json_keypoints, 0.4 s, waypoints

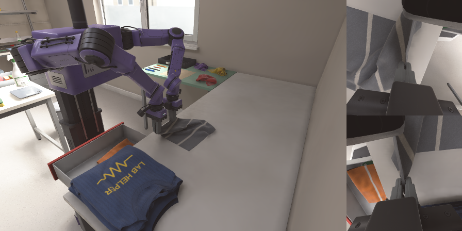R 388 54 861, 0 1 -100, 99 -12 0, 9. L 404 187 860, 0 0 -100, -99 12 0, 3. Base. Camera 843 -617 1416, -41 76 -50, 88 48 0
{"right": {"points": [387.9, 53.7, 980.7, 373.8, 56.1, 860.7, 402.6, 52.5, 860.7]}, "left": {"points": [404.1, 186.3, 980.0, 392.8, 188.1, 860.0, 415.1, 185.4, 860.0]}, "base": [0.0, 0.0, 0.000]}

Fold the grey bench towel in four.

{"right": {"points": [375.4, 9.3, 955.8, 364.2, 11.2, 835.8, 386.7, 8.4, 835.8]}, "left": {"points": [391.4, 141.7, 955.8, 380.8, 143.3, 835.8, 401.8, 140.7, 835.8]}}
